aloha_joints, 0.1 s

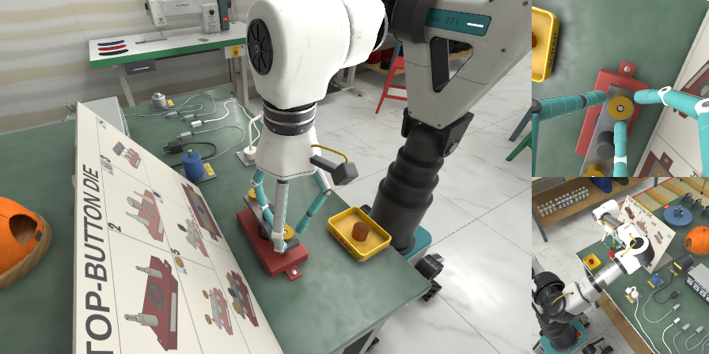R joints 115 13 -103 103 105 -78 102, 546 83 85, 0 0 -100, 97 -26 0, 36, tips 0 -25 200, 22 12 199, -21 12 199. Torso joints 247. Base. Camera 712 309 444, -38 -65 -65, -85 52 -2
[2.013, 0.229, -1.796, 1.806, 1.831, -1.359, 1.776, 0.21, 0.000, -0.025, 0.200, 0.022, 0.012, 0.199, -0.021, 0.012, 0.199, 0.247, 0.000, 0.000, 0.000]

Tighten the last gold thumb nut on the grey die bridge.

[1.977, 0.239, -1.753, 1.807, 1.803, -1.401, 1.156, 0.21, 0.000, -0.024, 0.199, 0.021, 0.012, 0.199, -0.021, 0.012, 0.199, 0.247, 0.000, 0.000, 0.000]
